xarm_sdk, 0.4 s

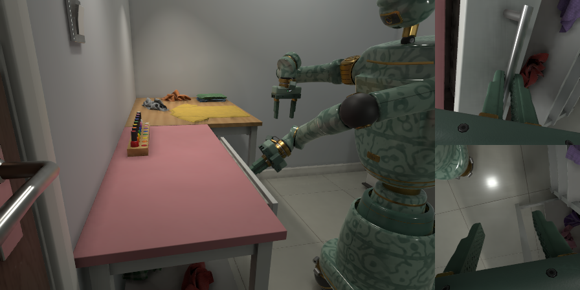R 396 -260 896, 0 0 -100, 100 0 0, 60. L 592 -82 732, 81 0 -59, -59 0 -81, 10. Base. Camera 914 760 1132, -21 -92 -32, -98 22 2
right.set_servo_cartesian([396.1, -259.6, 896.3, 179.9, -0.2, 90.1])
right.set_gripper_position(466)
left.set_servo_cartesian([591.7, -81.5, 731.7, -126.1, 0.0, -90.2])
left.set_gripper_position(76)
base.move(0.0, 0.0, 0.0)

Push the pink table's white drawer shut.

right.set_servo_cartesian([396.8, -259.8, 895.8, 180.0, -0.3, 90.1])
left.set_servo_cartesian([628.9, -80.6, 734.0, -125.2, 0.0, -89.9])
left.set_gripper_position(48)
base.move(-0.1, 0.0, 0.0)
